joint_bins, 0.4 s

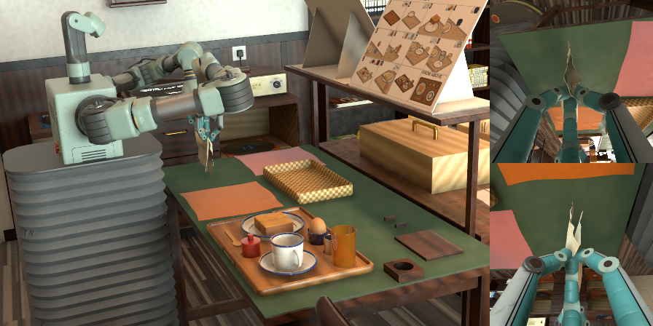R joints 101 29 -85 121 -108 95 102, 397 -26 154, 4 26 -97, -79 60 13, 0, tips 0 -7 148, 7 6 148, -4 3 147. L joints 88 47 -68 117 -114 117 55, 421 164 154, -4 -26 -97, 92 36 -13, 0, tips 0 8 148, 6 -5 148, -6 -6 148. Torso joints 245. Base. Camera -201 -2000 702, 32 90 -30, 93 -36 -6

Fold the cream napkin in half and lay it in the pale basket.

130 128 129 125 130 130 125 14 128 132 126 123 125 124 133 125 124 131 127 128 125 129 130 126 16 128 125 126 123 131 124 133 131 124 128 128 128 128
